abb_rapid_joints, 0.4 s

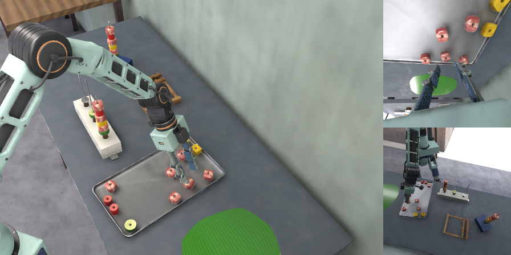R joints 15 47 -12 97 -23 35 97, 488 -310 80, -8 -37 -93, 98 -18 -1, 45. Torso joints 376. Base. Camera -187 -550 1042, 65 22 -73, 33 -95 1
MoveAbsJ [14.6,46.6,-11.8,96.6,-23.3,35.4,96.9], vmax, fine, tool0;
g_MoveTo 44.7;
Set_torso [376.1];
Set_base [0.0,0.0,0.0];

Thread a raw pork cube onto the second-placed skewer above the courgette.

MoveAbsJ [13.9,49.3,-12.3,95.9,-23.4,34.1,98.0], vmax, fine, tool0;
Set_base [0.1,0.2,0.0];
